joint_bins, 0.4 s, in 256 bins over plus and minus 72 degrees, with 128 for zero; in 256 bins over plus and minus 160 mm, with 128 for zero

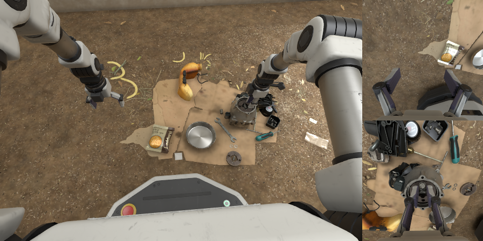R joints 98 14 69 -4 -28 79, 610 -377 154, 0 0 -100, -100 1 0, 19. L joints 119 0 96 0 -22 0, 563 248 272, 0 0 -100, 0 -100 0, 96. Torso joints 105. Camera 120 -6 900, 49 -4 -87, -8 -100 0

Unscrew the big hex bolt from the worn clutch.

127 128 127 129 128 128 50 128 128 128 128 128 128 255 128
